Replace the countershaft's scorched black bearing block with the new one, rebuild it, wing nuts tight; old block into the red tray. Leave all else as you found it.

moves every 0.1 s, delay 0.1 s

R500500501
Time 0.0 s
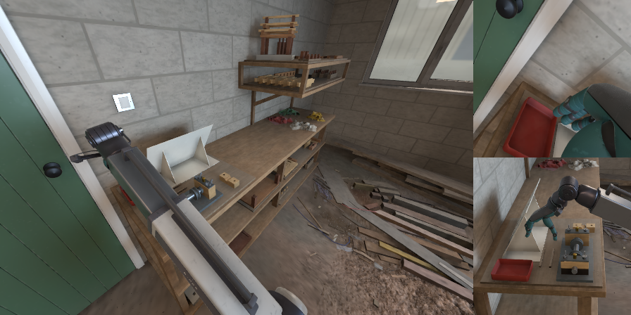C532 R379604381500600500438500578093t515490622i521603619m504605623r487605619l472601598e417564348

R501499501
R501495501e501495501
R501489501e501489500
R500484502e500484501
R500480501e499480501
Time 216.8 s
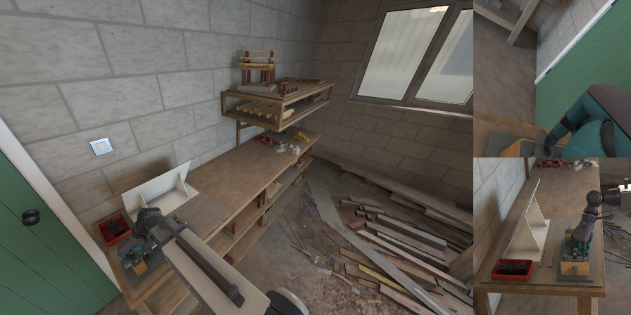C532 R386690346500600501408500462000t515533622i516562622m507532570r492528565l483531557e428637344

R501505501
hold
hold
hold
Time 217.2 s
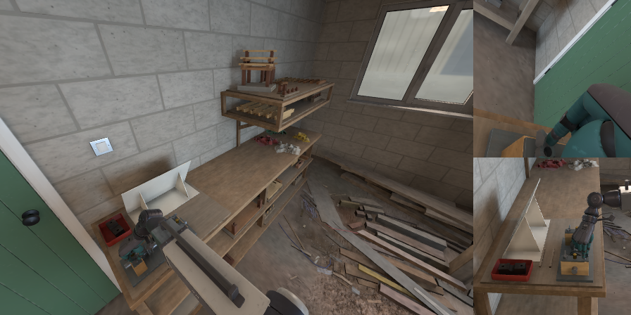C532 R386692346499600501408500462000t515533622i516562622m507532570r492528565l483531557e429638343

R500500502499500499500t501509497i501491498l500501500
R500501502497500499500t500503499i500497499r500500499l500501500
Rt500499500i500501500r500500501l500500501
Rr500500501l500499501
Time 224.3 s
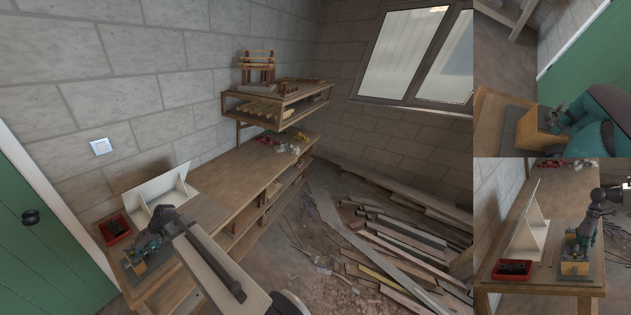C532 R398692352500600500407500462026t515516622i514579622m506536587r492531578l482532570e439639348

R503500494
Ri503493501
Ri504494501
hold
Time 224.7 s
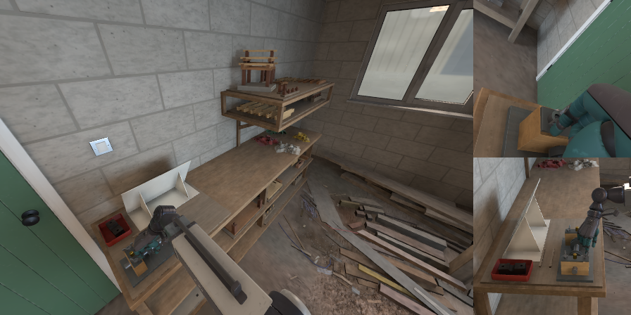C532 R398692350500600500407500463026t515516622i514579622m506536587r492531578l482532570e440639347

hold
hold
R499499503
R494496509t500497500i502505500
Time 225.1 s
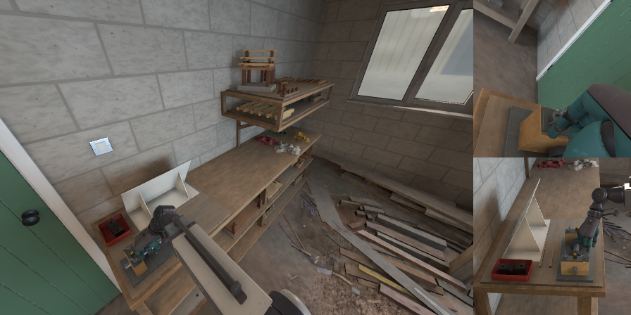C532 R398692350500600500407500463023t515516622i516572623m506536587r492531578l482532570e440639347

R494487510t501493500i501512500
R497478505t500490500i499516499
R501471500t500489500i497515499
R502466498t500489500i497513498
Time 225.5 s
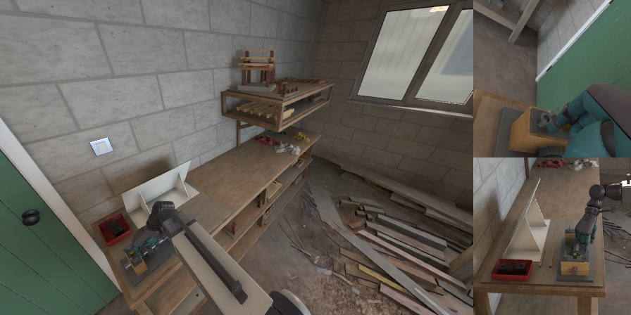C532 R397687353500600500408500462034t515510622i518582623m506536587r492531578l482532570e438635350

R504461496t500489500i498511498
R504457494t500489500i500510497
R504463495t500490500i500509498
R503473496
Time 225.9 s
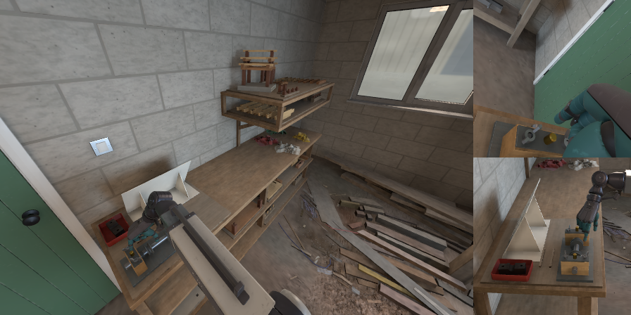C532 R398671351500600500408500462055t515496622i515598620m506536587r492531578l482532570e439622348

R502485499
hold
hold
hold
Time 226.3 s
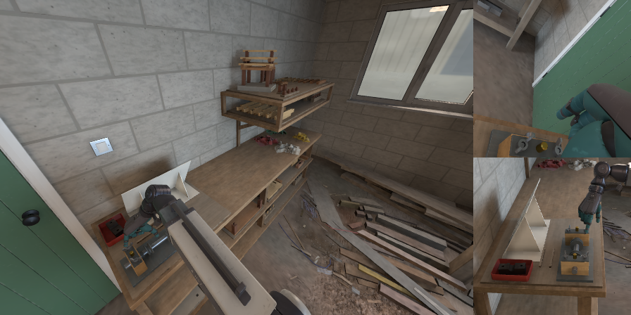C532 R399664350500600500408500462065t515490622i515603619m506536587r492531578l482532570e440616347

hold
hold
hold
hold
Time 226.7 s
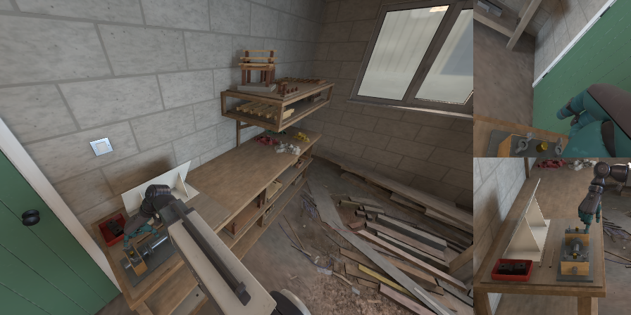C532 R399664350500600500408500462065t515490622i515603619m506536587r492531578l482532570e440616347

hold
hold
hold
hold
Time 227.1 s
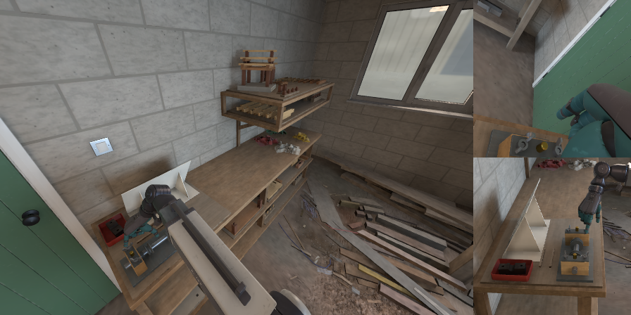C532 R399664350500600500408500462065t515490622i515603619m506536587r492531578l482532570e440616347

done
